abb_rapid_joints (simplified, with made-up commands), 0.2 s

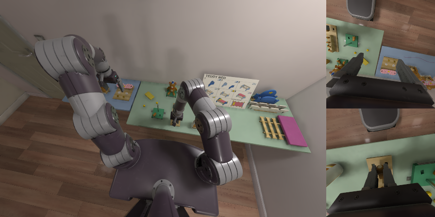R joints -24 55 28 89 -3 8 25, 397 -41 60, 1 0 -100, -2 100 0, 19. L joints 28 22 6 99 0 53 -28, 419 375 383, 0 0 -100, 0 100 0, 94. Torso joints 806. Base. Camera 9 10 909, 50 7 -86, 14 -99 0
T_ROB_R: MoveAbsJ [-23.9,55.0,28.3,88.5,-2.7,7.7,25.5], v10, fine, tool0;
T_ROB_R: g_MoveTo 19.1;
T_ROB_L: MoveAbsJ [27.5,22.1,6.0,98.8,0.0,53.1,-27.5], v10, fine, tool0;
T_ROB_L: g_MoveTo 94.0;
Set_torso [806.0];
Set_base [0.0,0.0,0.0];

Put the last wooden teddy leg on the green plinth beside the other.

T_ROB_R: MoveAbsJ [-28.6,56.6,24.8,84.3,0.5,13.7,22.1], v300, fine, tool0;
T_ROB_R: g_MoveTo 0.1;
